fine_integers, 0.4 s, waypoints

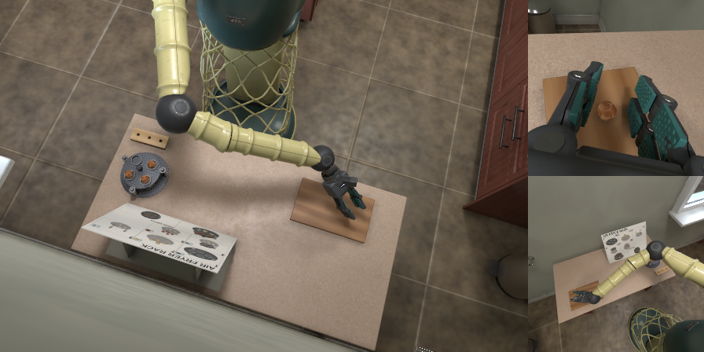R 651 502 85, 47 66 -59, 81 -58 -1, 42. Camera 1051 212 1442, -32 -3 -95, -18 98 3
65123,50182,8546,-22076,-11318,-11167,4167

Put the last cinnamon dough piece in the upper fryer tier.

65192,50242,4908,-21971,-11455,-11139,4167
